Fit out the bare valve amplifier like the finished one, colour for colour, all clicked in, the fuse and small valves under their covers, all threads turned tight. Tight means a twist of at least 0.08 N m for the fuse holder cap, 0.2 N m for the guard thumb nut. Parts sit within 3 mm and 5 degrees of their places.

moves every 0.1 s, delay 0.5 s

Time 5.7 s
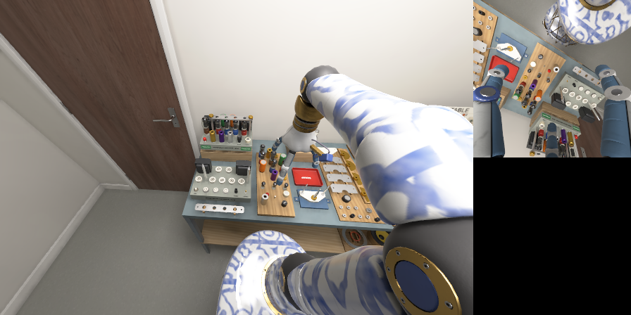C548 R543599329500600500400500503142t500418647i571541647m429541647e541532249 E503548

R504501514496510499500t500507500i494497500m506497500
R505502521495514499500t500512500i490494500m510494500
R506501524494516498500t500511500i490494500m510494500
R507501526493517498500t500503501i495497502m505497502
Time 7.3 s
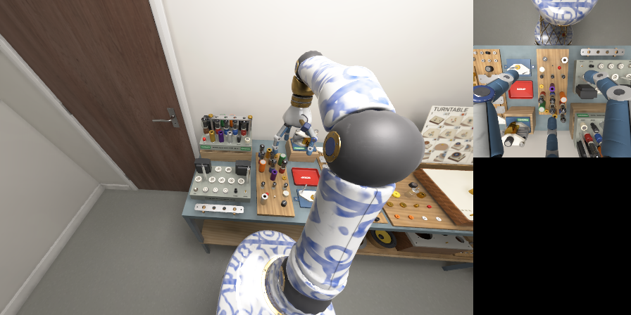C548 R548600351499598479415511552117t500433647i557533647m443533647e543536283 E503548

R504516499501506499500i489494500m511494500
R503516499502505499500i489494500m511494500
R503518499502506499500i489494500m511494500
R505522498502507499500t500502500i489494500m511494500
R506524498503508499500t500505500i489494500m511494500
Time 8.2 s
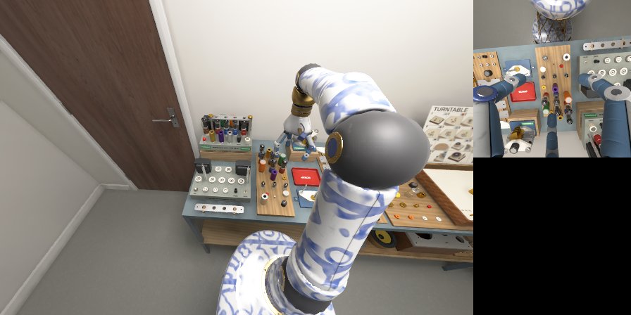C548 R550610351499598482422510561087t500446647i544525646m456525646e543536282 E503548

R505525498503509499500t500512500i496498500m504498500
R505525498502508499500t500512500i496498500m504498500
R505525498502508499500t500507498i491495497m509495497
R506525498503508499500t500501500i498499500m502499500
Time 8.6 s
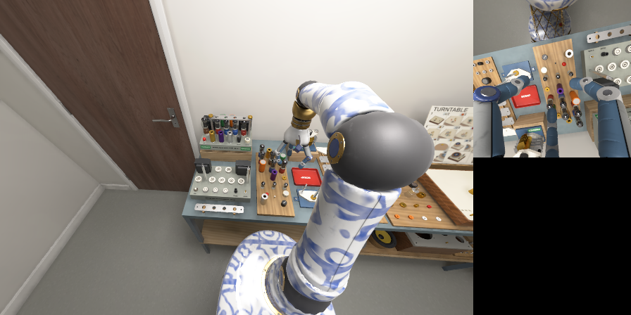C548 R552620351498599486430508570063t500454647i532518647m468518647e544536282 E503548

R506525498503508499500t500502500i498499500m502499500
R505525499503508499500t500512497i488493495m512493495
R505525499503509499500t500501501i502501501m498501501
R505524498503509499500t500500501
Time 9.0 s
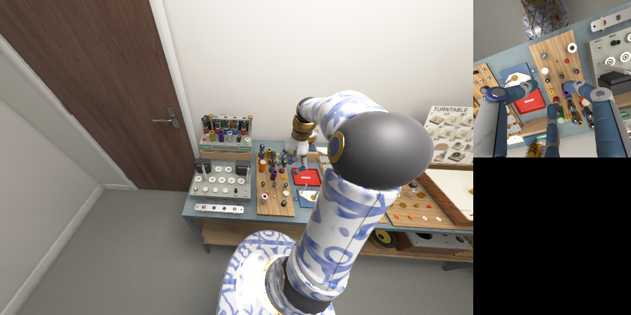C548 R554631350498599490439507579043t500469647i525515646m475515646e544536283 E503548

R505524498503508499500t500495502
R505525498503508499500
R505525498503508499500
R505524498502508499500
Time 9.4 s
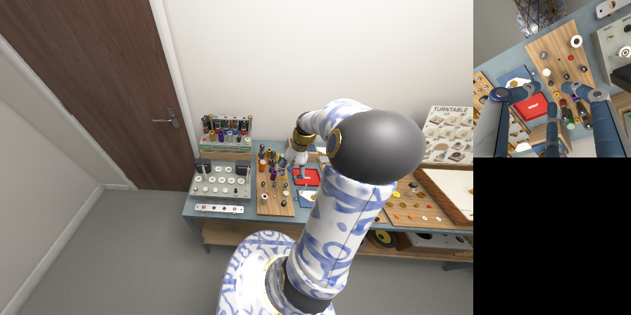C548 R556641350498600493448505585033t500473646i520512645m480512645e544537285 E503548

R505524498502508499500
R505524499503508499500
R504522499503507499500
R503518499502505499500
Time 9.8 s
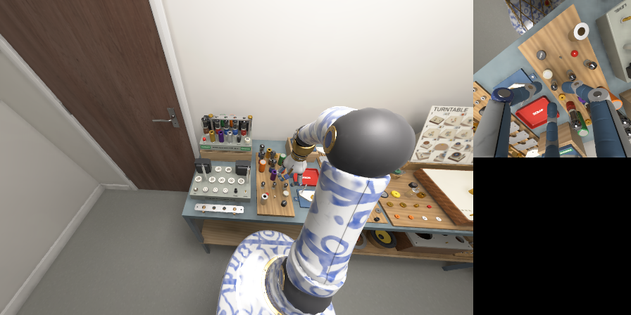C548 R559653349499600498461501592038t500473647i523514647m477514647e545539290 E503548

R502514499501503500500
R502511499501502500500
R502510499501502500500
R501507500
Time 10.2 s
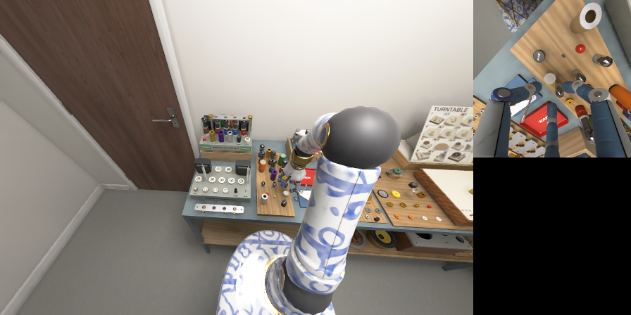C548 R561662348500600501470499595039t500472647i524514647m476514647e546541293 E503548

R500503500
R500501500
hold
hold
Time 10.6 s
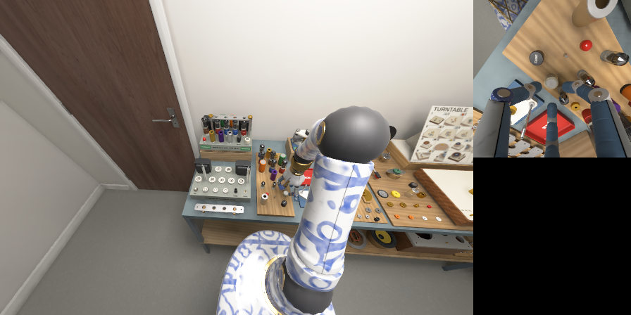C548 R562669348500600503476497597039t500472647i524514647m476514647e547543297 E503548

hold
R500508500
R500517500
R499521500
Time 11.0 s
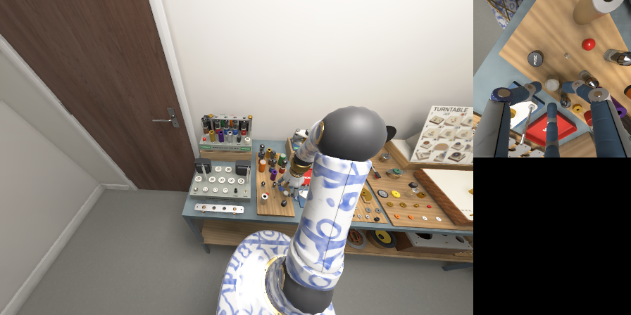C548 R562671348500600503477497597039t500472647i524514647m476514647e547544299 E503548

R499518500
R499511499
hold
hold
hold
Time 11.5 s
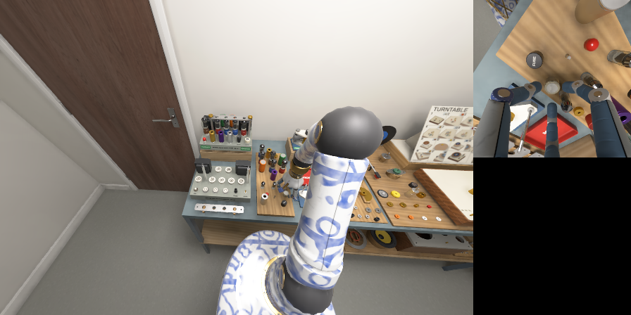C548 R562675348500600503477497597039t500472647i524514647m476514647e548546303 E503548

Rt500505500i495497500m505497500
hold
Rt500505500
Rt500505500i495497500m505497500
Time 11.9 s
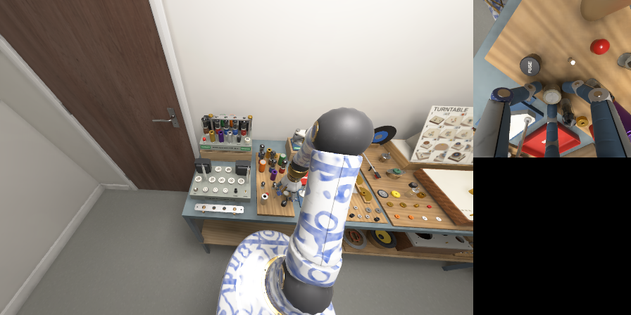C548 R562679348500600503477497597039t500472647i524514647m476514647e549548305 E503548

Rt500505500i495497500m505497500
Rt500501500i499499500m501499500
Rt500511495i486492492m514492492
Rt500522488i473484481m527484481
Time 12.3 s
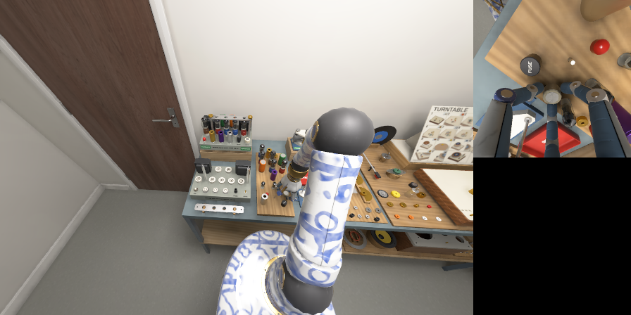C548 R562679348500600503477497597030t500477647i520512647m480512647e549548305 E503548

Rt500529482i465480472m535480472
Ri467481474m533481474
hold
Rt500526484i467481474
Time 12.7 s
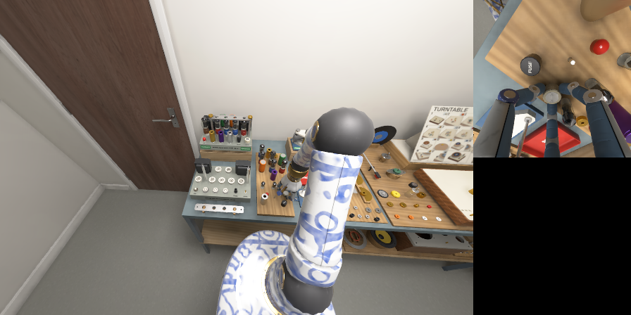C548 R562679348500600504477497597027t500478647i518511648m482511648e549548305 E503548

Rm532480474
hold
hold
R500486500
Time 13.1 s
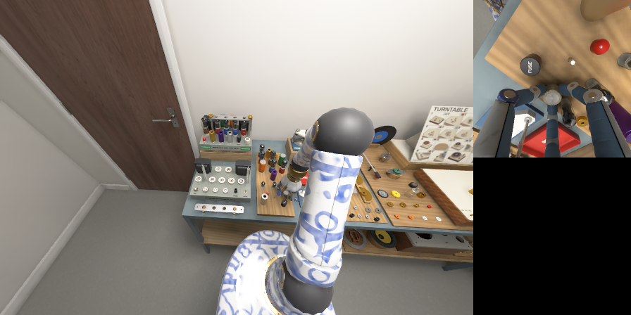C548 R562679348500600503477497597022t500481645i517510646m484510646e549548305 E503548

R499472500
R490463499500502500500
R479461499500503500500
R466467499500505500500
R456476499499507500500
R450482499499507500500
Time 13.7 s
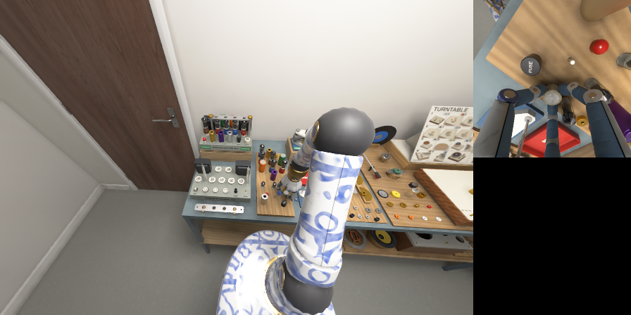C548 R562677348500600503477497597022t500481645i517510646m484510646e548547303 E503548

R448487499500507500500
R448493498500507500500
R448499498500508501500
R448504498500508501500
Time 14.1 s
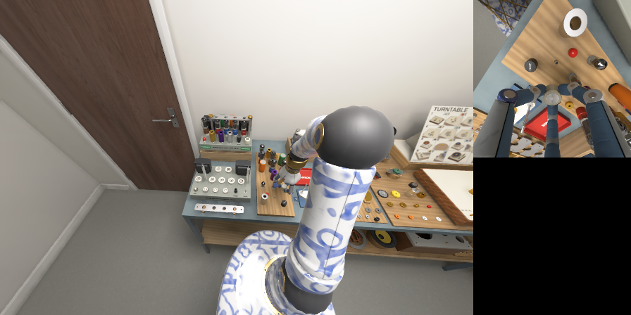C548 R553662348501600504481496598022t500481645i517510646m484510646e542539292 E503548

R452507498500507501500
R465510498500505501500
R479511499500503501500i466482474m532479475
R490507500
